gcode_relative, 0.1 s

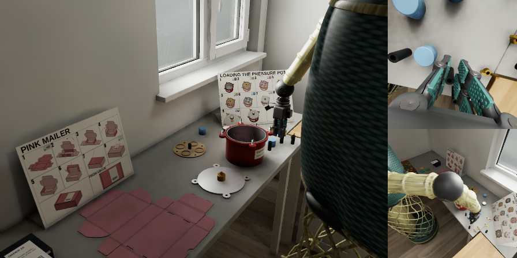R 704 -423 54, 0 1 -100, 34 -94 -1, 17. Base. Camera -343 756 810, 76 -49 -44, -54 -84 0

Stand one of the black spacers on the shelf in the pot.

G91 G1 X-0.8 Y0.4 Z8.4 A0.0 B0.0 C0.0 S11.0
